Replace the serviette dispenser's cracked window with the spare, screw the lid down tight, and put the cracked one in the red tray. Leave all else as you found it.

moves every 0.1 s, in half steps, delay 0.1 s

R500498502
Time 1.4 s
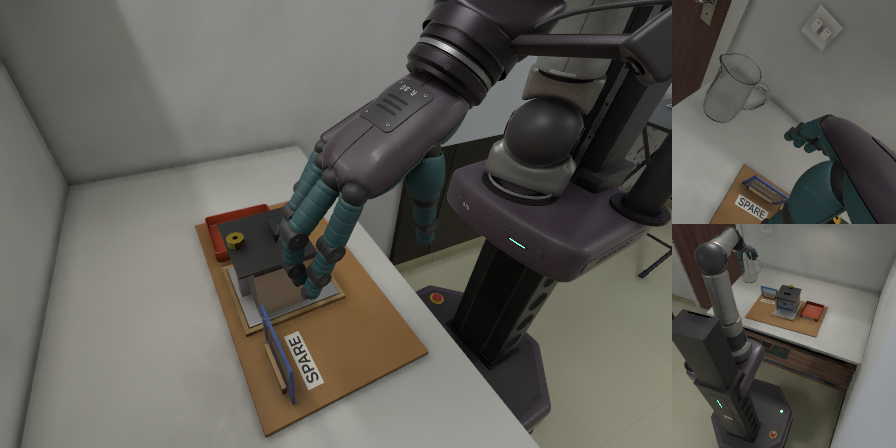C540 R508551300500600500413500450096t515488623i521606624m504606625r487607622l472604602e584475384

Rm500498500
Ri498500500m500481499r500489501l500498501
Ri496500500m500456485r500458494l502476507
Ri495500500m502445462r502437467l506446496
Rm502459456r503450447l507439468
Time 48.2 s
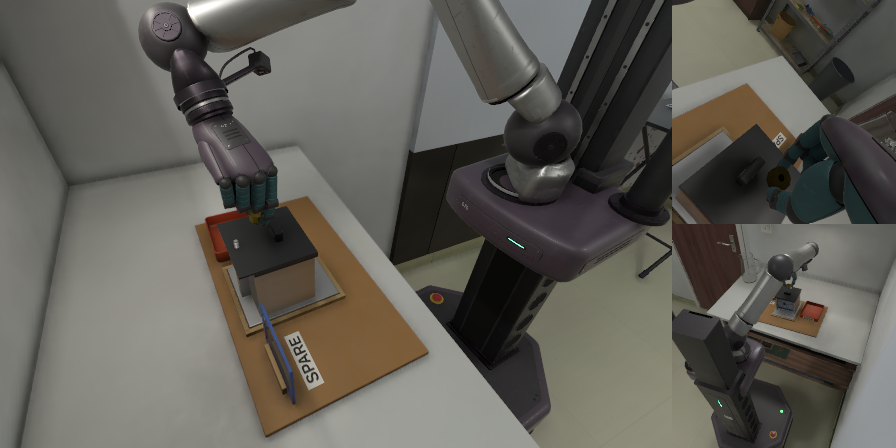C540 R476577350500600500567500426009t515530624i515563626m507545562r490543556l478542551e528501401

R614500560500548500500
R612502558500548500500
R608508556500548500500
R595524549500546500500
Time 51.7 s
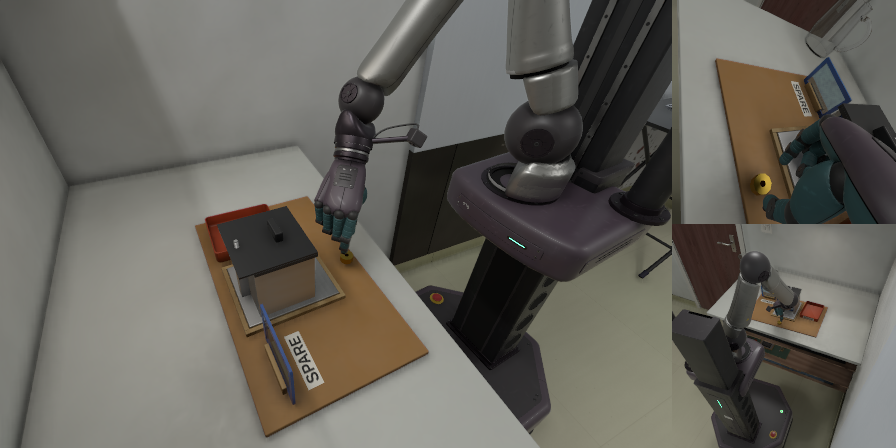C540 R508603367500600501472501404022t515521624i515572626m506544574r490540566l479539560e563481407

R494400496500546500500t500505500i500495500
R483412491500546500500
R463432479500546500500t500505500
R442454472500548500500i500496499
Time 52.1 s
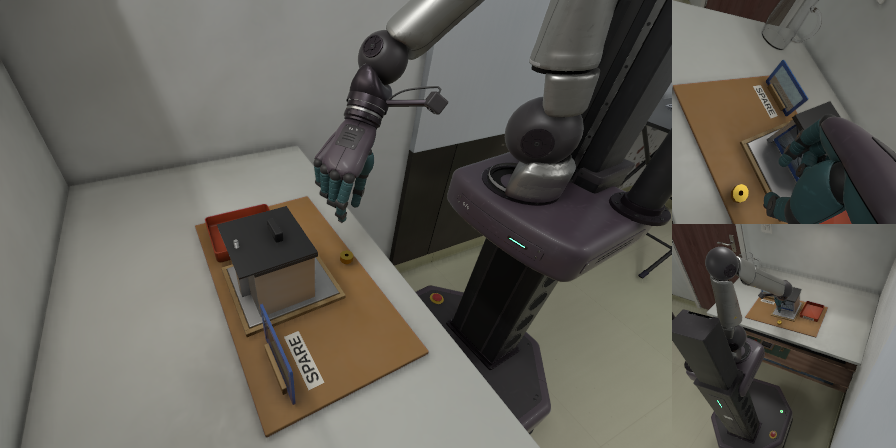C540 R507586366500600500448500415017t515524624i515569626m506544574r490540566l479539560e583475394

R423474460500546500500t500507498i501492498m500500498r500500498l500501498
R409488454500546500500t500502499i500497499m499500500r499500500l500500499
R403494451498546500500t500506499i500494499m500500498r500500499l500500499
R407496451498544502500t500497501i499504501m500500501r500500501l500500501
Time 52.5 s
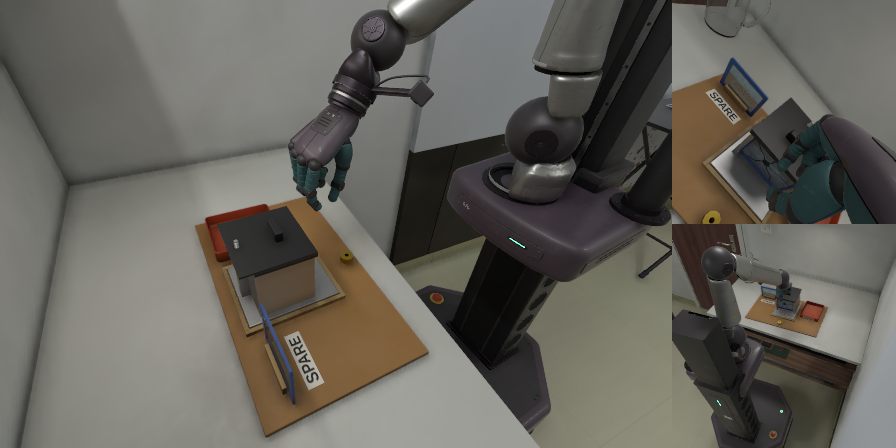C540 R495580360501600501426501432008t515530623i516562624m506544573r490540565l479539558e582475394

R421498458498536502500
R444498468500526502500
R465500482500516502500
hold
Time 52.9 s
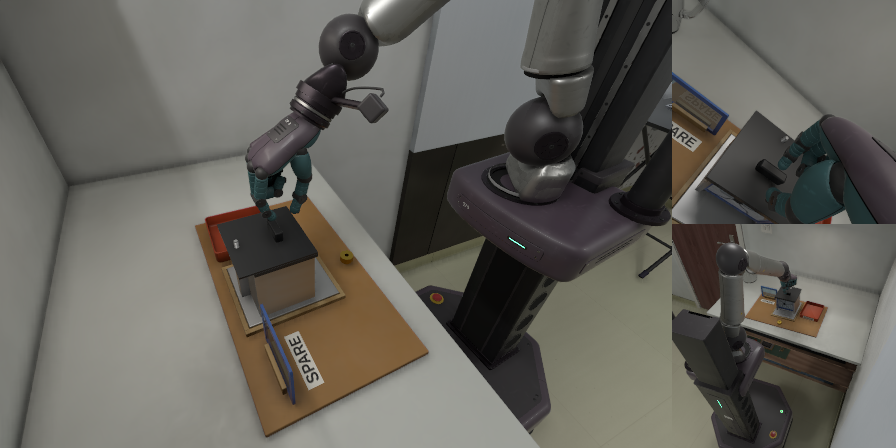C540 R481580353501600500413501450012t515528624i515566625m506544574r490540566l478539559e571477393

hold
hold
R502498500
hold
hold
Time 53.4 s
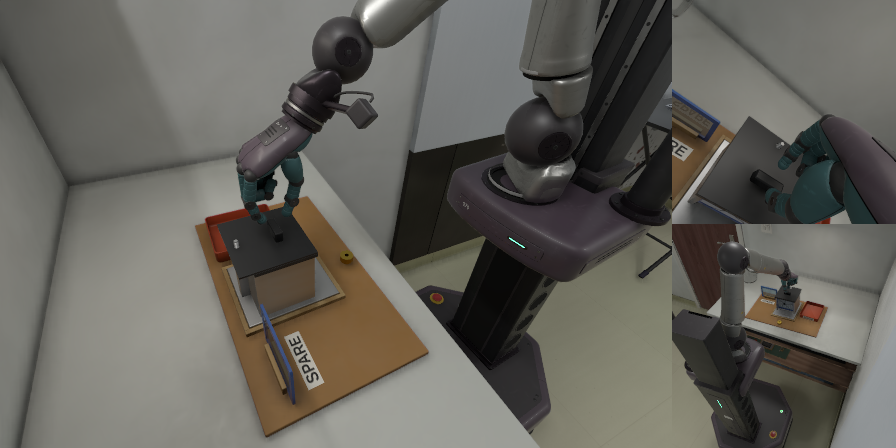C540 R479580351500600500412500453012t515527624i515566625m506544574r490540566l478539559e569477392

R502506502
R500514502
R500524502500502500500
R500532502t500505500i500496500
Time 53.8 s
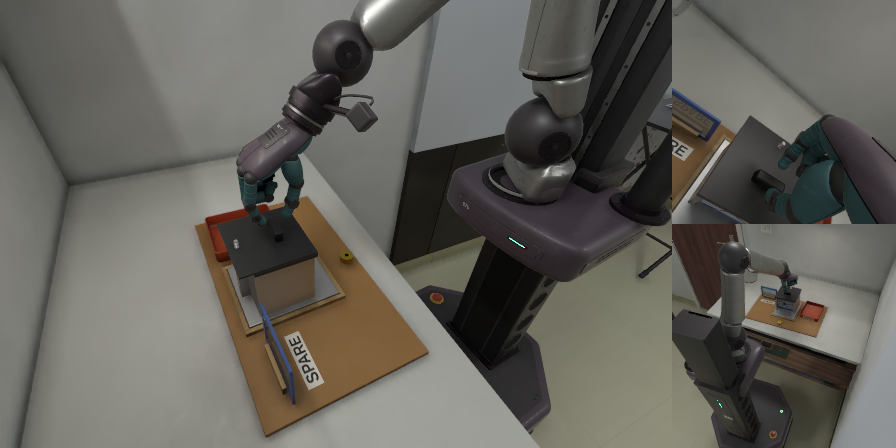C540 R479581351500600500412500453012t515527624i515566625m506544574r490540566l478539559e569477392

R502530502
R502524502i500496500
Rt499504500i500496500
R502504500i501496500
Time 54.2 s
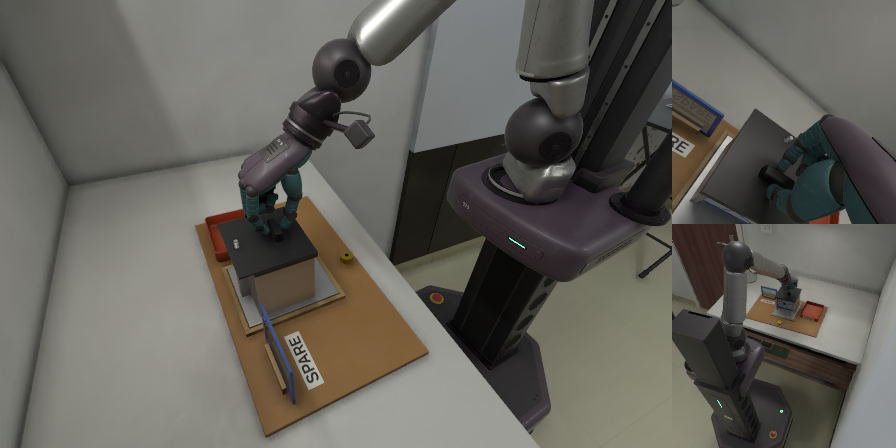C540 R479586351500600500411500454006t515532624i515562625m506544574r490540566l478539559e565478392

Rt500504500i501496500
Rt500504500i500495500
Rt501502499i500497499
Rt501506498i501493498m500500498r500500498l500500498
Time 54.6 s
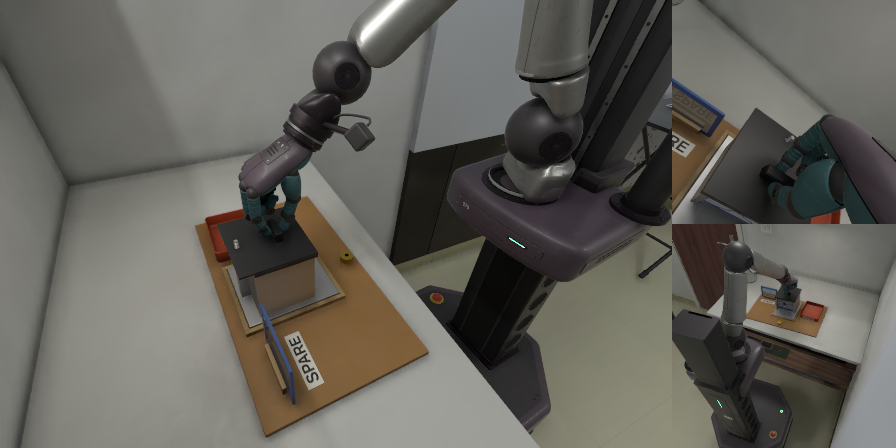C540 R479586351500600500411500454002t515534625i516559626m506544574r490540566l478539559e565478392

R502496502t501509496i501491496m500500497r500500497l501500497
R502490502t501510497m500500497
R502480502t501510497i502491497m500500497r500500497l501501498
R502470502m500500497r500500497l501500498
R502466502m500500497l500500498
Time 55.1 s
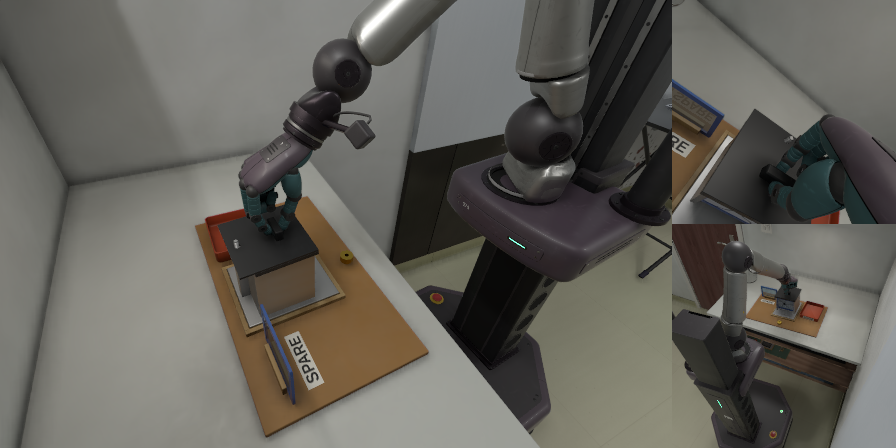C540 R479585351500600500411500454001t515535624i516559625m506544571r490540563l479540556e566478392

R502468502i501489497m500500497r500500497l500500498
R502474500
Rt500507498i501488496m500500497r500501497l500501498
hold
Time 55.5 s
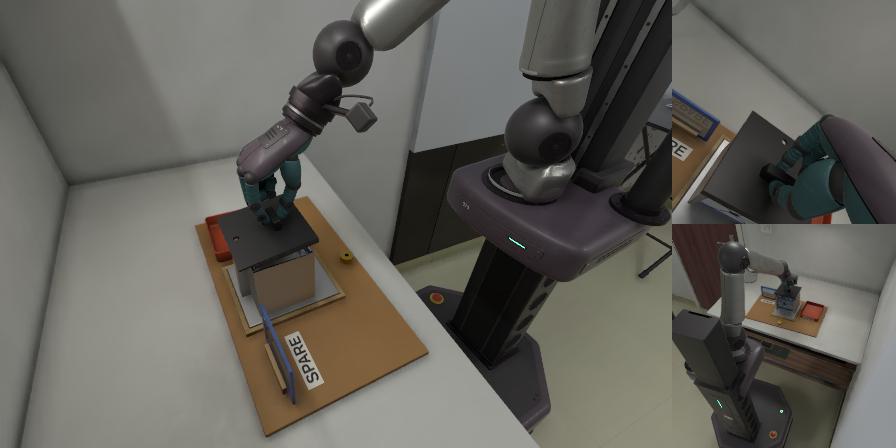C540 R479580351500600500411500454000t515536624i516559626m506544567r490540559l479540554e569477391

Rt501508498i502489496m500500497l500501498
R500498502r500501498
hold
Rt501510497i501491497m500501499r499501499l500501499
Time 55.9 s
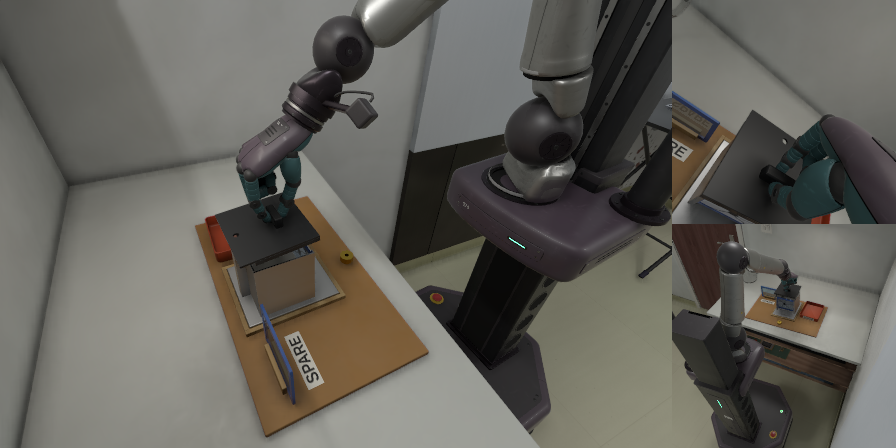C540 R479580351500600500411500454001t515535624i516558625m507544564r490541557l478541552e570477391

hold
R506498498
R517498493
R537496481
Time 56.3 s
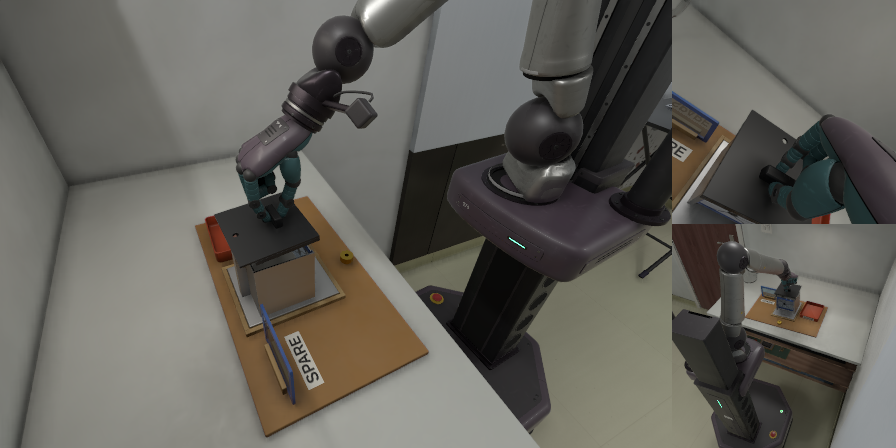C540 R479580351500600500411500454001t515535624i516558625m507545563r490542556l478542551e570477391

R563496466498502502500
R586496452498502504500
R602496443498504504500
R611496438
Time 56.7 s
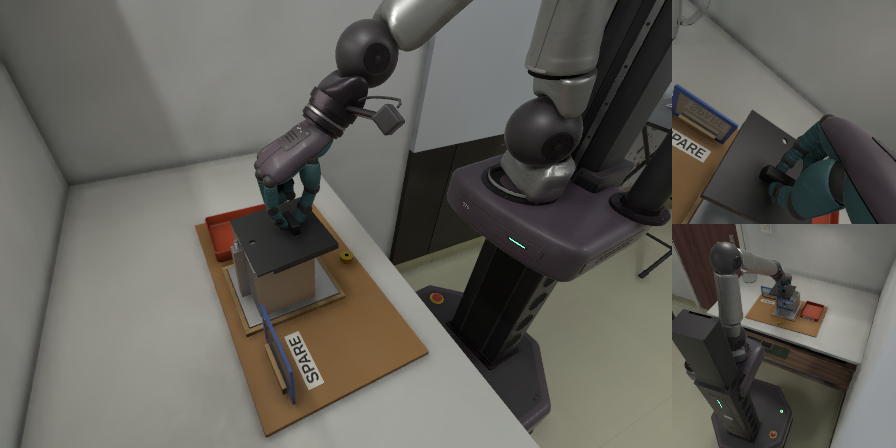C540 R487579346499600500411499455001t515535624i516558625m507545563r490542556l478542551e577476390

R615494436498504504500
R611502438
R600516443498504504500
R577536455
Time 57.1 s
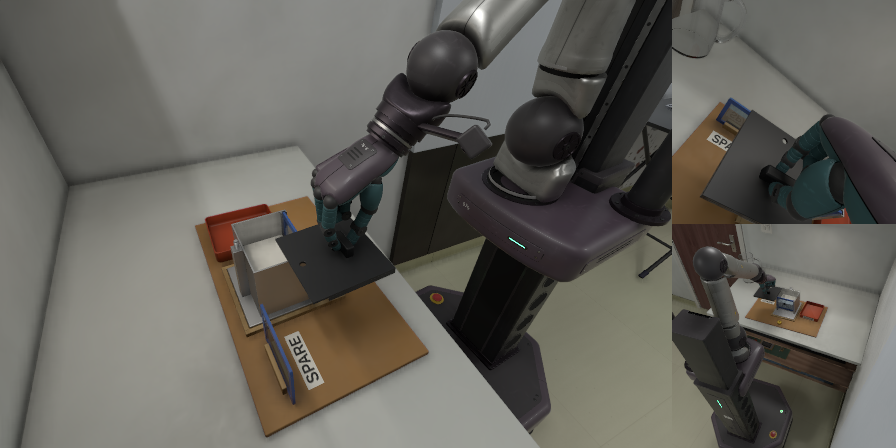C540 R507579335497600499410497456001t515535624i516558625m507545563r490542556l478542551e590475390

R548556471
R525568486
R513576493
R506580498
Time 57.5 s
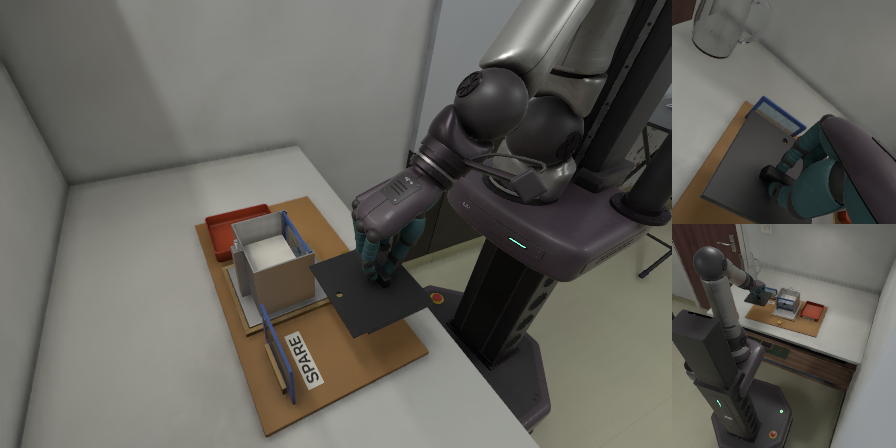C540 R517587329496600499410496457001t515535624i516558625m507545563r490542556l478542551e587475389

R504582500
R502582500e400522461
R500582500
R500572500
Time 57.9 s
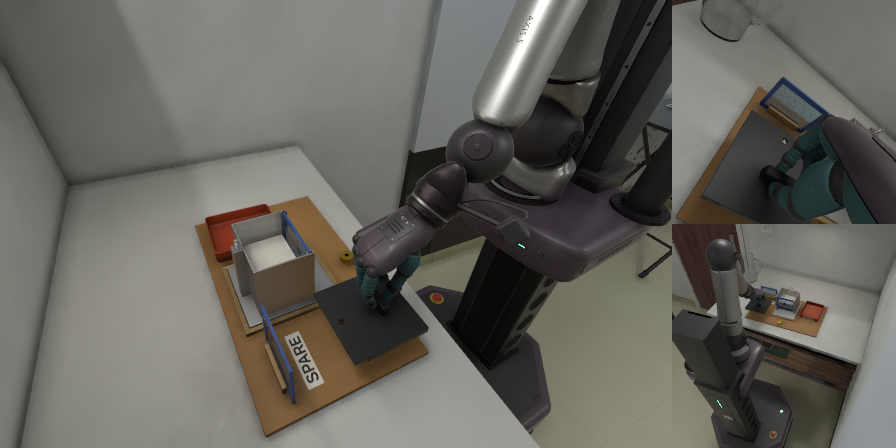C540 R518602329496600499410496457001t515535624i516558625m507545563r490542556l478542551e572477382

R500554498
R502532500498500502500t501505498i501495498
R502514500t500501500i500499500
R502504502t500498500i500502500
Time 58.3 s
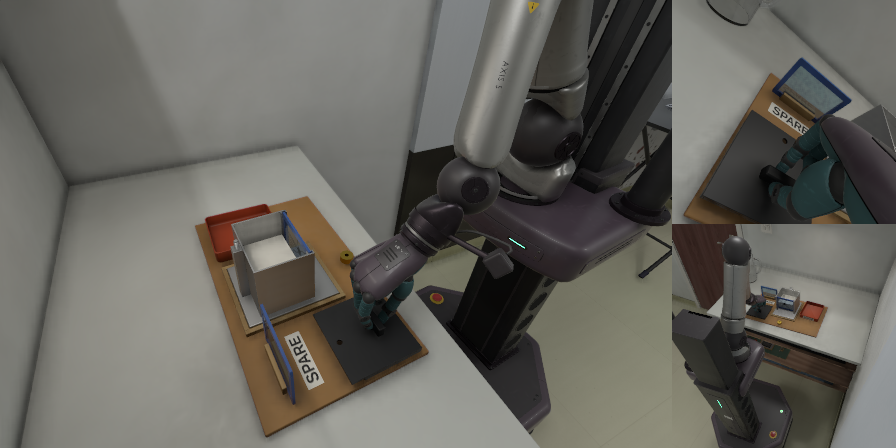C540 R518612328496600498410496458002t515535624i516558625m507545563r490542556l478542551e557482378

Rt500496500i500504500
Rt500491500i499509500m500500502r500499502l500499501
Ri499508500m500498504r500499504l501498503
Rt500495500i499505500m500497505l501498506
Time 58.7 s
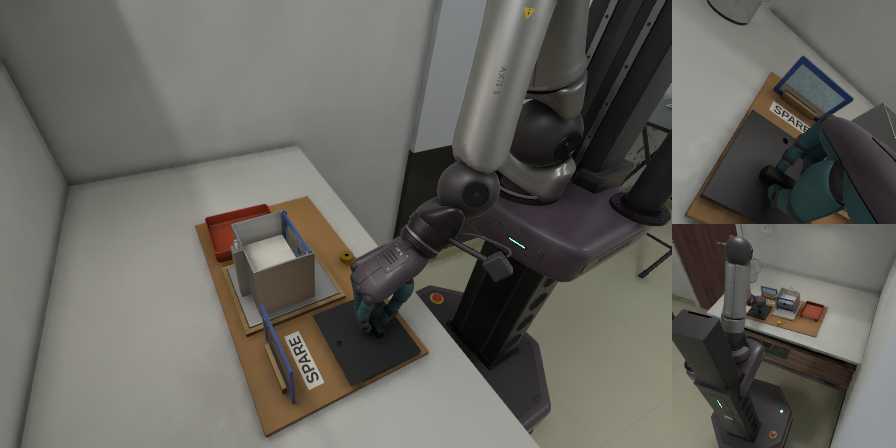C540 R518613328495600498410495458009t514530624i516563626m507545564r490542556l478542551e556482378

Rm500499506r500499506l500499504
Rt501500500
Rm500501504r500500504l500500502
Rm499501503r500500502
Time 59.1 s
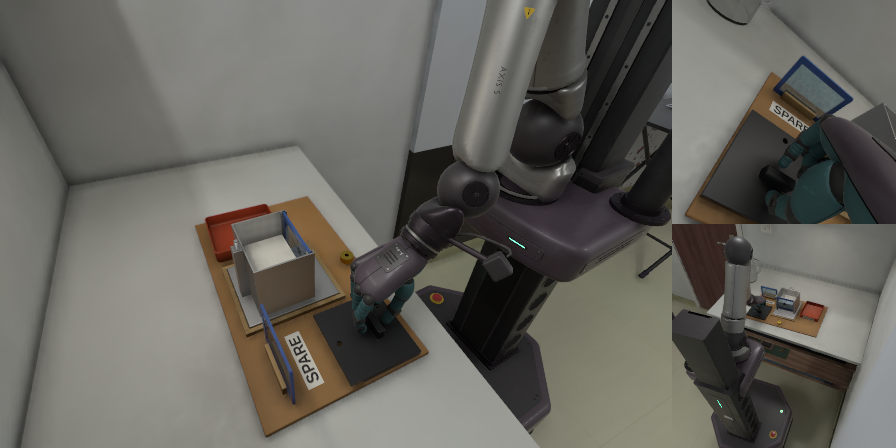C540 R518613328495600498410495458015t514526624i515568626m507543570r490540563l478540556e556482378

Rr500500502
Rm500500502l501500501
Rl501500501
hold
Rl500499501
hold
R500488502
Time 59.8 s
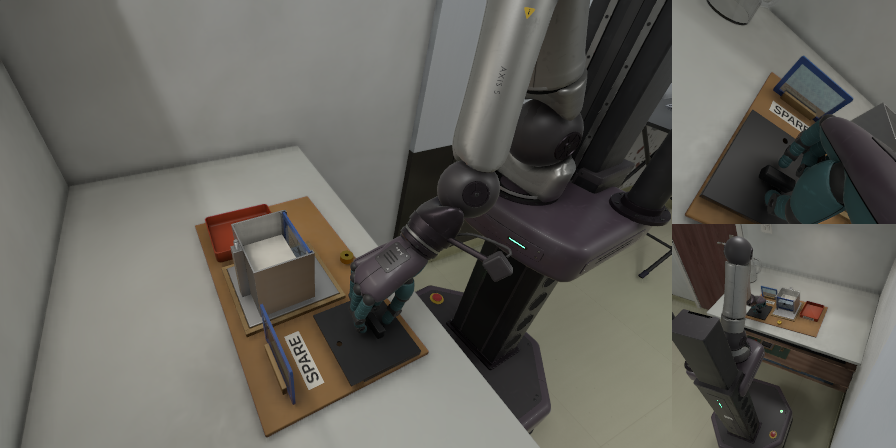C540 R518613328495600498410495458015t515526624i515568626m507543574r490540566l478539559e556482378

R500472502t500504500i501494500
R498446504502500498500
R495424508502498498500t500504500i500494500
R491416509t500499500i500498499
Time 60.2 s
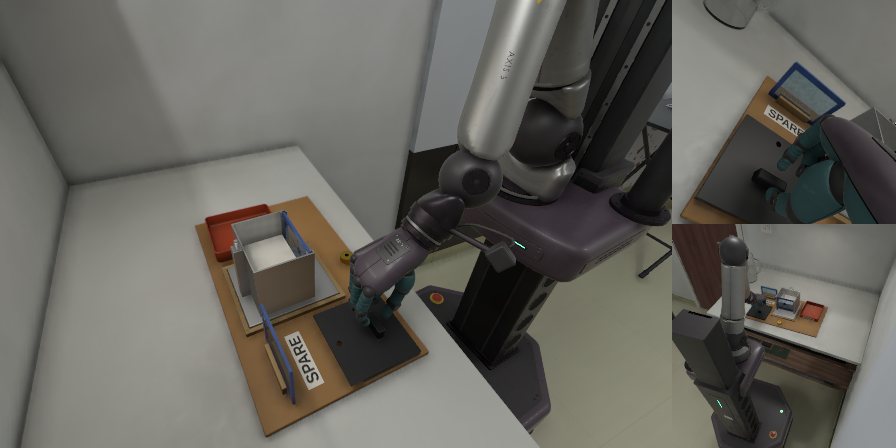C540 R517608329496600499410496458009t515529624i516563626m507543574r490540566l478539559e562480379

R489424511500496496500t500504499i500494498m500500499r500500499
R485434511t500502500i500499500m500500501r500500501
R485442511500496496500t500503500i500497500m499500500r500501500
R483444513500496498500t500506499i501494499m500500497r500501498l501501498
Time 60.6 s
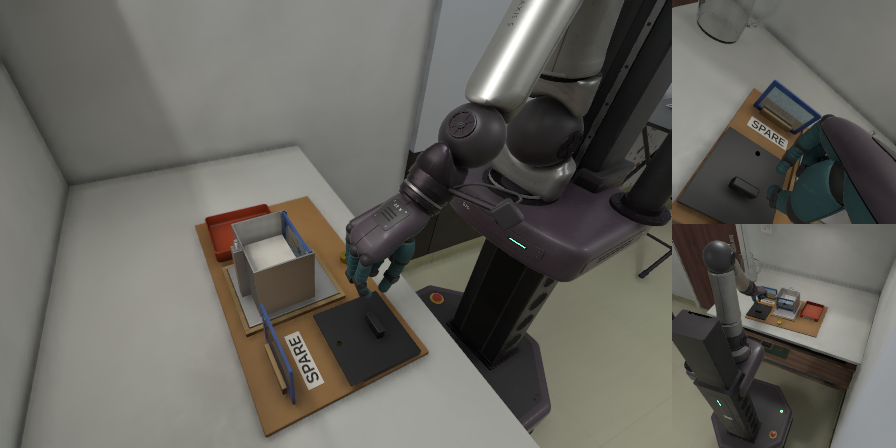C540 R515595330498600499410498456005t515531624i516560625m507543574r490540566l478539559e578476385

R474452524500496498500t500500501i500502500m500501500r501500500l501500500
R459458537500496498500t500499501m500500501r500499501
R444466548
R427476563500498498500t500499500
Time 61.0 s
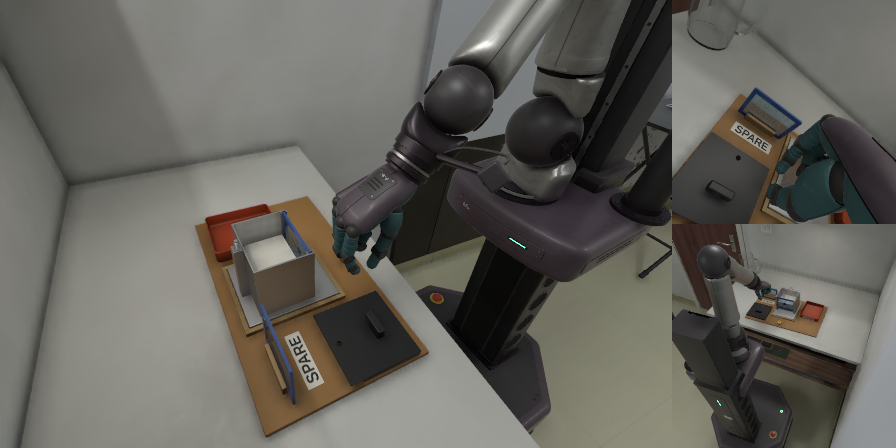C540 R510587335499600500411499455005t515532625i516561625m506544574r490540566l479539559e585475389

R412490578e458504521
R404500583
R406502584
R423502571
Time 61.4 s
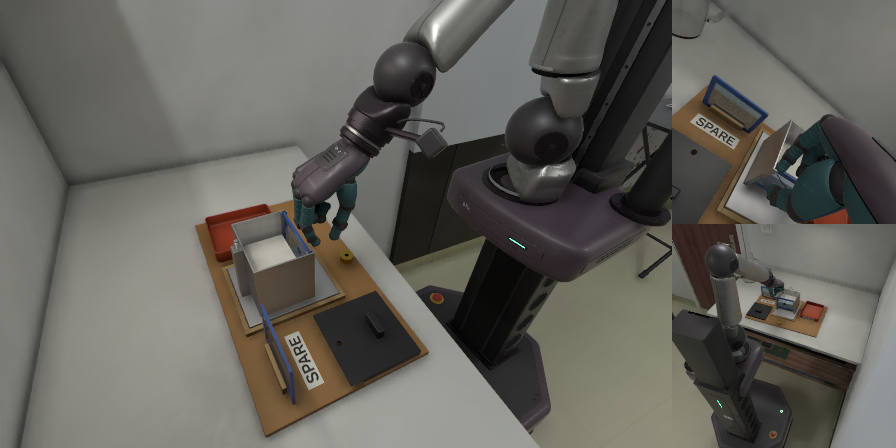C540 R495585347500600500411500454006t515532625i516561625m506543574r490540566l479539559e580475392

R448502550
R472502528
R487500513
hold
